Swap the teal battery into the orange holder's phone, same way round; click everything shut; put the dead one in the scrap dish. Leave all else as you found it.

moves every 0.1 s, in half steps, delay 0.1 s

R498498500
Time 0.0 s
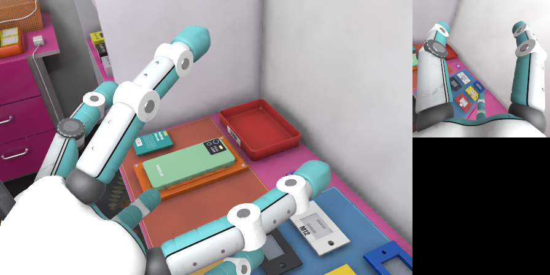C538 R494544301556507582576534445158t500410647i585472647m553573647r447573647l415472647e405455267

B504502500
B513509500
B524517500
B535524500
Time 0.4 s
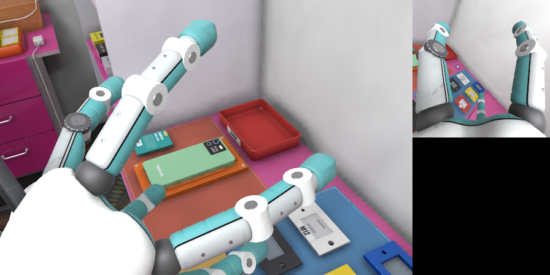C538 R496544303556507582576534445158t500410647i585472647m553573647r447573647l415472647e407455269

B541528500
B543530500
B539527500
B532522500
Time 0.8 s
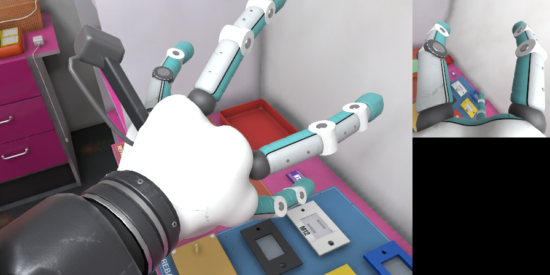C538 R510544321556507582576534445158t500410647i585472647m553573647r447573647l415472647e419455285

B520514500
B508506500
hold
hold
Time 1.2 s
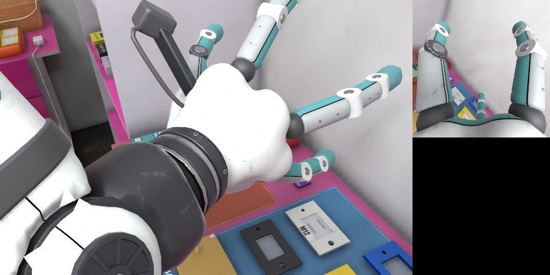C538 R516544328556507582576534445158t500410647i585472647m553573647r447573647l415472647e426455294

hold
hold
hold
hold
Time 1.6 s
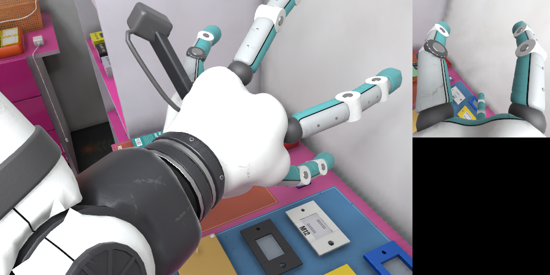C538 R515544327556507582576534445158t500410647i585472647m553573647r447573647l415472647e426455294

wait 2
R498498498
hold
R498498500i505499498l495499498
Ri513496493l487496493
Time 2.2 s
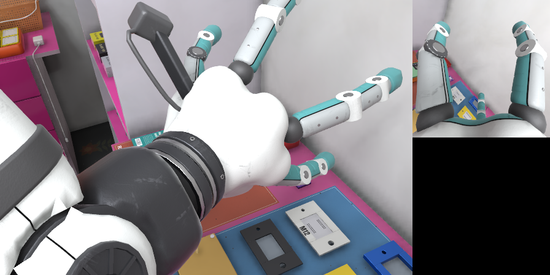C538 R515544327556507582576534445158t500410647i586472647m553573647r447573647l414472647e426455294

Ri519494489l481494489
Ri518494489l482494489
Ri513496491l487496491
Ri510497492l490497492
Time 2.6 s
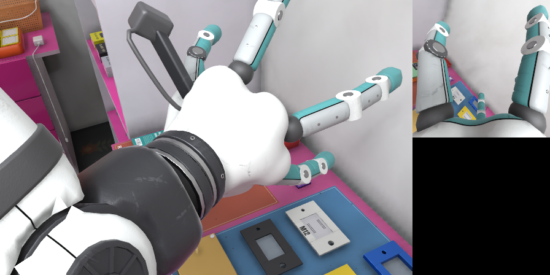C538 R515544327556507582576534445158t500410647i606466636m553573647r447573647l394466636e426455294

hold
Ri504499496l496499496
R494500503498498500500t500502500i502499498m499499500r501499500l498499498
R482510522490490500500t500505500m497496500r503496500
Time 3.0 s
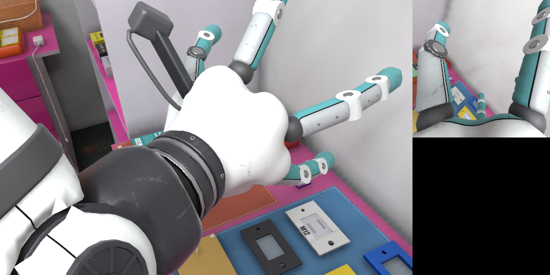C538 R515544327556507582576534445158t500410647i612464630m553573647r447573647l388464630e426455294

R468522545482482499500t500508500m495493500r505493500
R455534562473474497500t500510500m494492500r506492500
R445542572465466497500t500510500m494492500r506492500
R432548572458460494500t500508500m494492500r506492500
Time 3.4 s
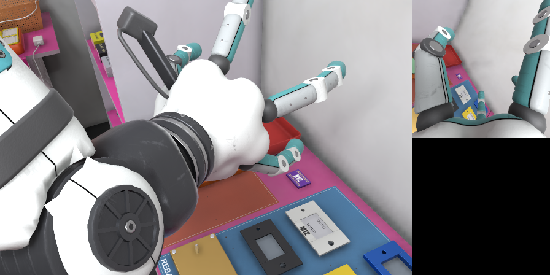C538 R508551338544520588584525452143t500420647i613463629m547564647r453564647l387463629e425454297

R424554570453454491500t500506500m494491500r506491500
R418556561451450487500t500505500m494491500r506491500
R414558551450446483500t500506500m494491500r506491500
R416558539449440477500t500507500m493491500r506491500
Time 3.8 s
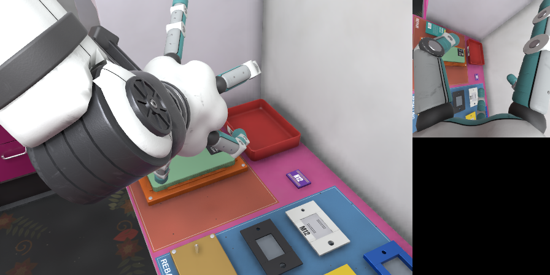C538 R491563352516549586597506478120t500429647i613463629m539554647r461554647l387463629e422451305

R422556527446436472500t500507500m493491500r507491500
R432548515447432467500t500508500m497497500r503497500
R442542505450430463500t500508500m497496500r503497500
R455534498454428460500t500508500r502497500
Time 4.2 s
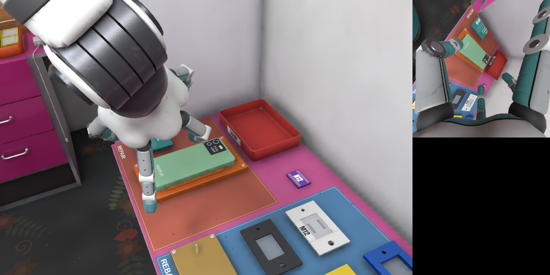C538 R475576357494578563595484528101t500438647i613463629m533546647r467546647l387463629e417447313

R469524498455426458500t500499500m500499500r500499500
R485514499461426455500t500508499i499500501m493490498r507490498l501500501
R496504503465426454500t500501500i500500499m499499500r501499500l500500499
R506494511469426455500t500505500
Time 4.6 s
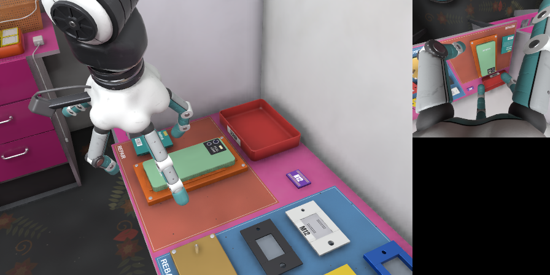C538 R470582356497595532557476578087t500445647i612463630m529540646r470541646l388463630e410444320

R512488520473428456500t500501500
R515482528478434457500i504499496l496499496
R514476532482438459500i504499496l496499496
R513474536485442464500
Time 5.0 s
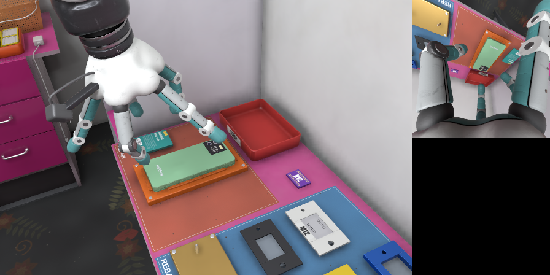C538 R473579361516597516503483599090t500447647i610464632m531543647r469543647l390464632e403441324

R510476539488448470500i504499496l496499496
R507478535491458475500
R504480530494466479500
R501486516498480488500
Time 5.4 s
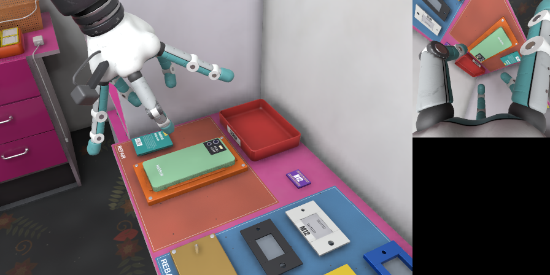C538 R476574369531594516465495594090t500447647i611464631m531543647r469543647l389464631e397440326

hold
hold
hold
hold
hold
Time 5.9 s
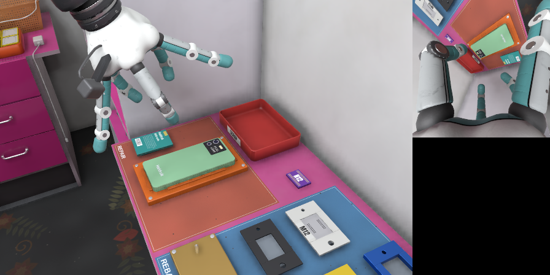C538 R476573371533593517460497591090t500447647i611464631m531543647r469543647l389464631e396440326

R497498496
R497498494
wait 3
R499500496
R499512496e498514500
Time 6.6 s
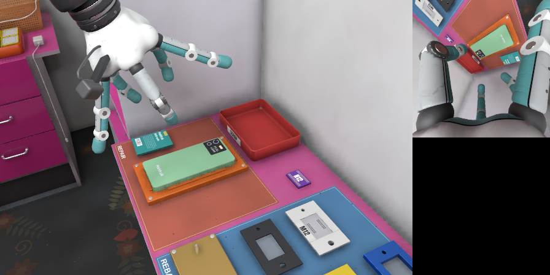C538 R476573371533593517460497592090t500447647i611464631m531543647r469543647l389464631e396439325

R500528498e498530498
R498542498e500542500
R500550498e505544503
R499550496e505544503
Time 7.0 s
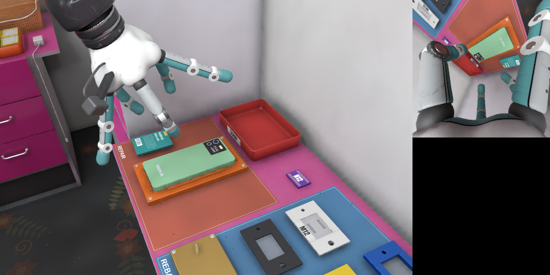C538 R476580371533593517460497592090t500447647i611464631m531543647r469543647l389464631e396445326

R499546496e502544502
R497540496e498542498
R498540498e498542498
R500538498e498542498
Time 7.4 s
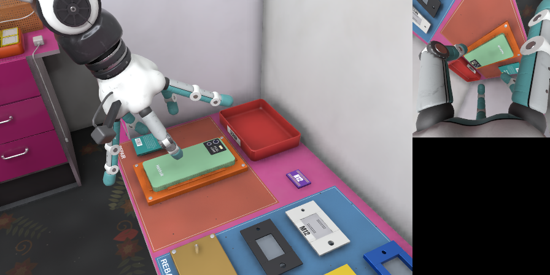C538 R476591370533593517460497592090t500447647i611464631m531543647r469543647l389464631e397455326

R500540498e500542500
R499538496e498540500
R497534496e495538497
R500520498e489532494
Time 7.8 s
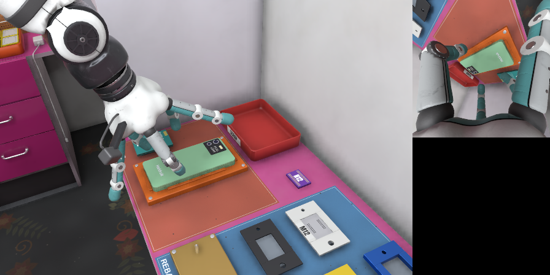C538 R476600370533593517460497592090t500447647i611464631m531543647r469543647l389464631e397464326

R500506498
hold
hold
hold
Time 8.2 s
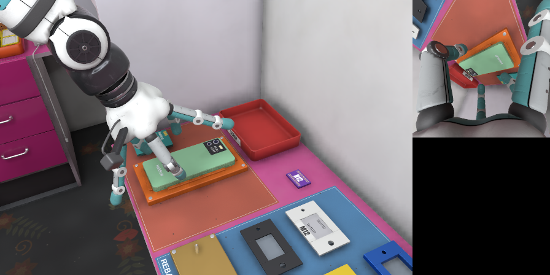C538 R476601370533593518460497592090t500447647i611464631m531543647r469543647l389464631e396468325

hold
R502500500499500504500
R507500503498500511500
R514500508494498523500
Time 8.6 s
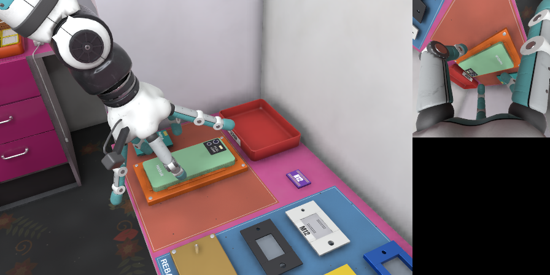C538 R476601371531594517460497592090t500447647i611464631m531543647r469543647l389464631e396468326

R518500511492496532500
R521502514491496536500
R521502512493496536500
R516500509495496527500
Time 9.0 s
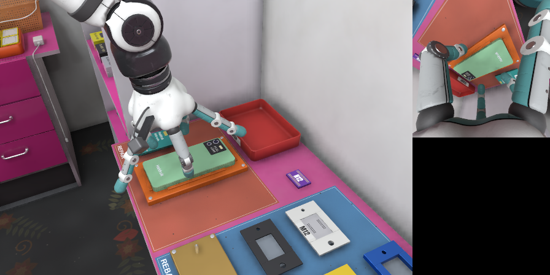C538 R480602374508599512459492591090t500447647i611464631m531543647r469543647l389464631e406472330

R509498504497498517500
R502498500
R500498498500500502500
hold
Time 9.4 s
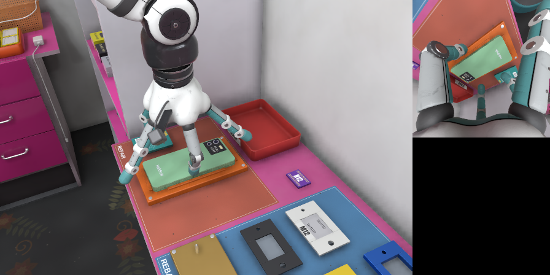C538 R481602375496599510459490591090t500447647i611464631m531543647r469543647l389464631e413476332

hold
hold
R502504498
R504508497
R504512499498502500500
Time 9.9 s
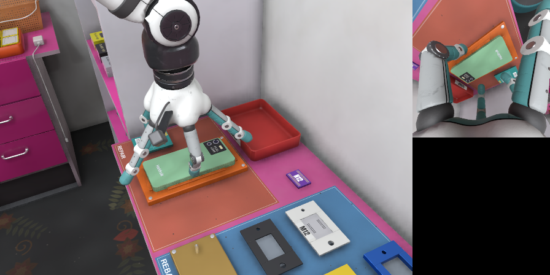C538 R482603375496599510459489591090t500447647i611464631m531543647r469543647l389464631e413476333

R502512500
R500510498500500500500
R499506496
hold
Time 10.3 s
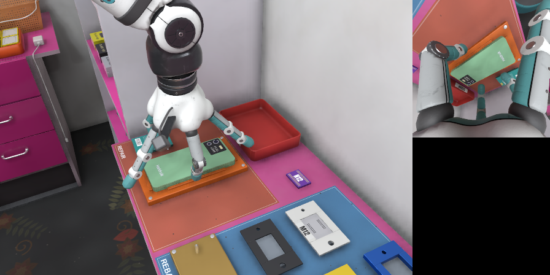C538 R482606375496599509460490591090t500447647i611464631m531543647r469543647l389464631e415478334

R498500498
hold
hold
R500498498
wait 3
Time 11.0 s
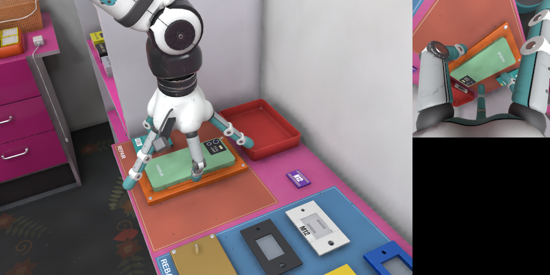C538 R482606375496599509459490591090t500447647i611464631m531543647r469543647l389464631e415478334

hold
R500500498
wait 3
R497500496
hold
hold
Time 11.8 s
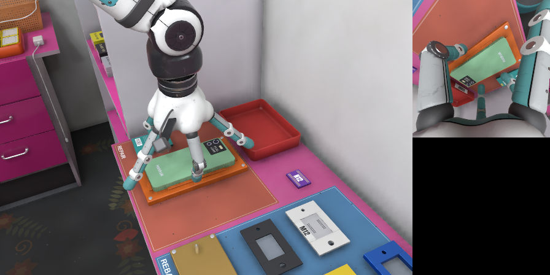C538 R482606375496599509459490591090t500447647i611464631m531543647r469543647l389464631e416478334

hold
R500500498
hold
R500500498
hold
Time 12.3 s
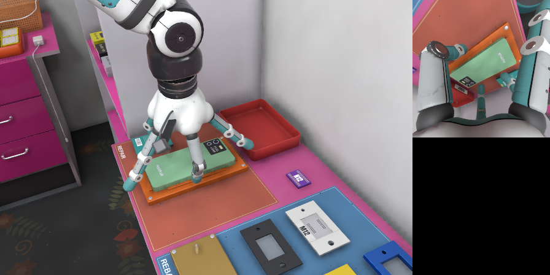C538 R482607375496599509459490591090t500447647i611464631m531543647r469543647l389464631e416478334

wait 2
Rt500504500i502499498m498497500r502497500l498499498
Rt500507500m496494500r504494500
Rt500510498m494491497r506492497
Rt500506497m498497498r502497498
Rt500510498i501500499m495493498r505493498l500500499
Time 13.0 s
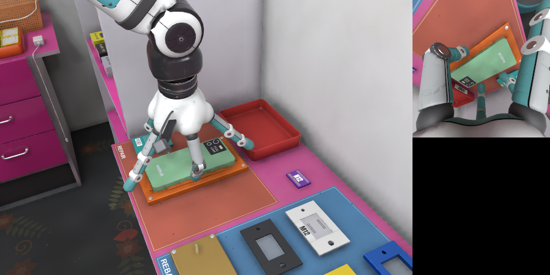C538 R482607375496599509459490591077t500453646i611464631m527538646r472538646l389464631e416478334

Rt500502499i502499498m498498499r502497499l498499498
Rt500506498i501499498m496494498r504494498l498499498
Rt500514494i499500501m491488495r509488495l500500499
Rt500499499i502500498m500500499r500500499l498499498
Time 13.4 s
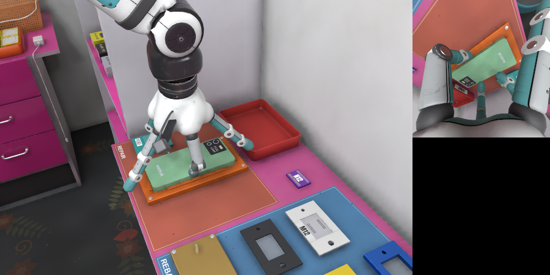C538 R482607375496599509459490591064t500460644i611464631m524533644r476533644l389464631e416478334

Rt500500499i502500498m499499499r501499499l499500499
Rt500492501i504499496m504506500r496506500l496499496
hold
Ri502499498m502503500r498503500
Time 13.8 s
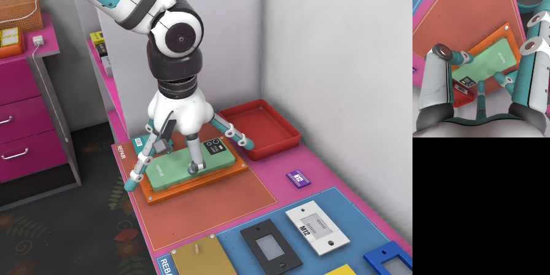C538 R482607375496599509459490591057t500463641i609465632m521530642r479530642l389464631e416478334

Ri503499498
hold
Ri503499497
hold
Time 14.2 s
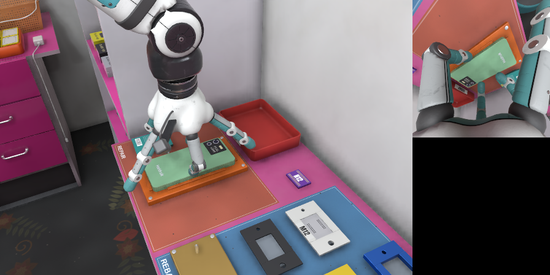C538 R482607375496599509459490591063t500460642i611464631m523532642r477532642l387463629e416478334

hold
Rt500497504m502503504r498503504
Rt500493505m504505505r496505505
Rt500490504m506507504r494507504
Rt500490501m506508501r494508501
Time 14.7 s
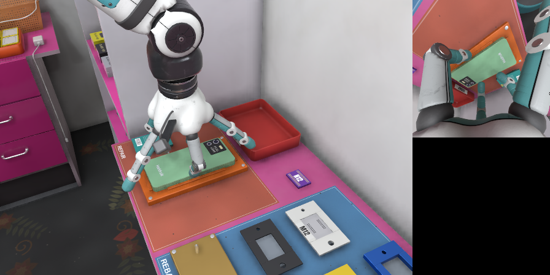C538 R482607375496599509459490591070t500457645i613463629m525535645r475535645l387463629e416478334

Rt500493500
hold
hold
hold
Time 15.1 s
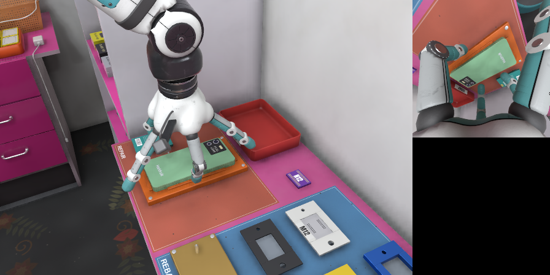C538 R482607375496599509459490591090t500447646i613463629m531543646r469543646l387463629e416478334

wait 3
R498496498
R498492498
R500490498
R499488496
R499486496
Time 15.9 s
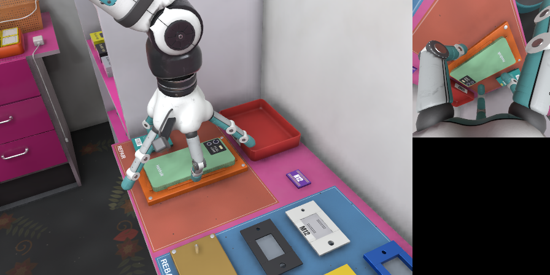C538 R482606375496599509459490591090t500447646i613463629m531543646r469543646l387463629e415478334

R498484498
R498484498
R500488498
hold
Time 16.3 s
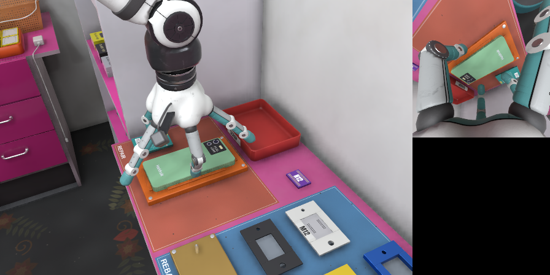C538 R482603375496599509459490591090t500447646i613463629m531543646r469543646l387463629e414477333

R500496498
hold
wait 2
R499504496
R499508496
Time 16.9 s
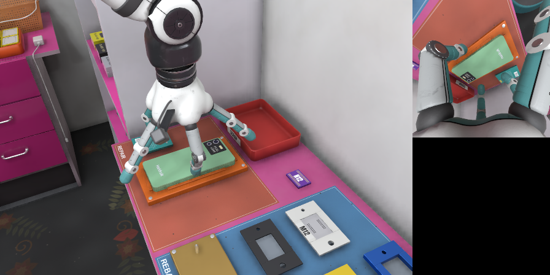C538 R482602375496599509459490591090t500447646i613463629m531543646r469543646l387463629e414477333

R500512498
R502512498
R500508498
R500504498
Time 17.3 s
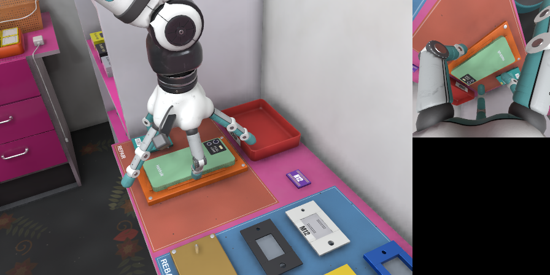C538 R483605375496599509459490591090t500447646i613463629m531543646r469543646l387463629e415478333

R498502498
hold
hold
hold
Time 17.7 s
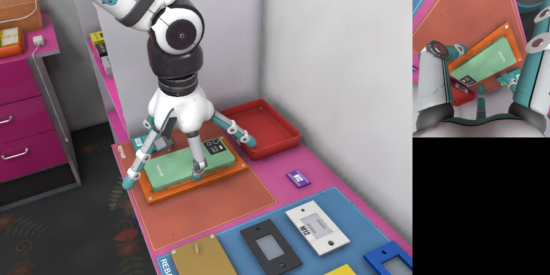C538 R483606375496599509459490591090t500447646i613463629m531543646r469543646l387463629e415478334

R499498496
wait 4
R498500498
hold
hold
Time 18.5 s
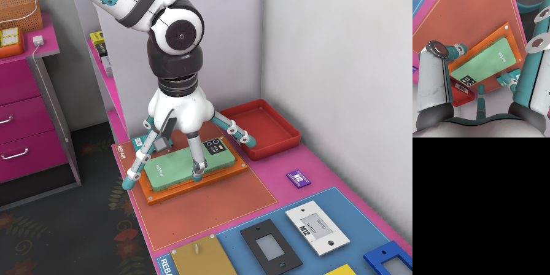C538 R483606375496599509459490591090t500447646i613463629m531543646r469543646l387463629e415478334

R500498498
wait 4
R500500498
hold
hold
hold
R497500496
hold
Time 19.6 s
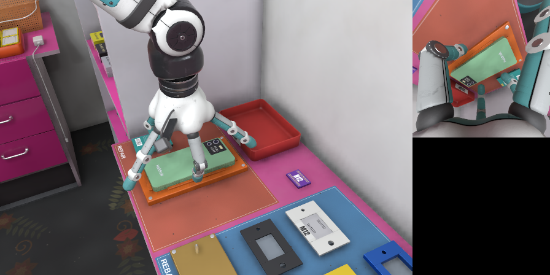C538 R483606375496599509459490591090t500447646i613463629m531543646r469543646l387463629e416478334

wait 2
Rt500503500m498497500r502497500
Rt500507500m496495500r504495500
Rt500510499m494492499r506492499
Rt500510496m494491496r506491496
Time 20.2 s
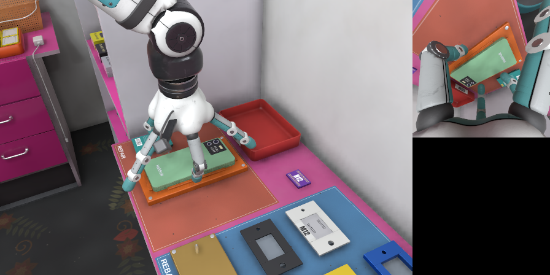C538 R483607375496599509459490591085t500450646i613463629m530541646r470541646l387463629e416478334

Rt500508499i498501502m495493499r505493499l502501502
Rt500502499i500500499m498498499r502498499l500500501
Rt500505499i499500500m497496499r503496499l501500501
Rt500515494i496501503m492489495r508489495l505501504
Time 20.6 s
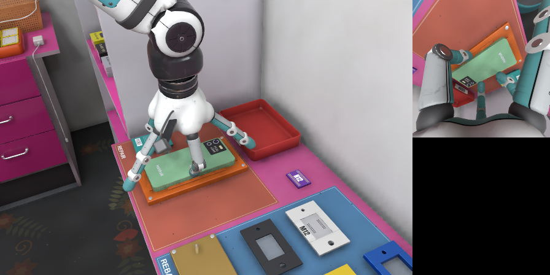C538 R483607375496599509459490591065t500460644i612464630m524533644r476533644l387464629e416478334

Rt500500499i501500499m500500499r500500499l501500500
Rt500504498i500500501m498497498r502497498l499500499
Rt500491501i502499499m504506500r496506500l497499498
Ri501499499m503504500
